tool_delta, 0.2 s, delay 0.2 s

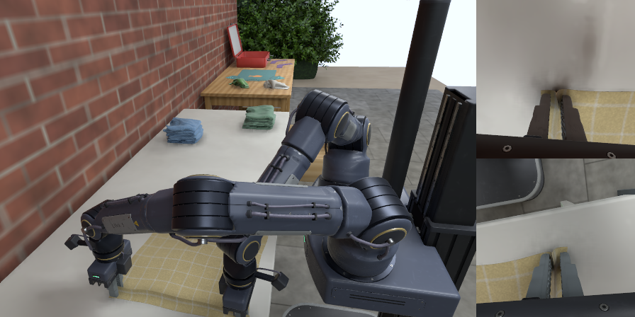R -7 643 462, 2 100 -1, -27 0 -96, 11. L -327 643 545, -8 100 1, 20 0 98, 12. Base. Camera 1457, -1 46 89, 100 3 0

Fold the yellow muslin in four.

R501500504500500500493 L499500503500500500494 B500500500
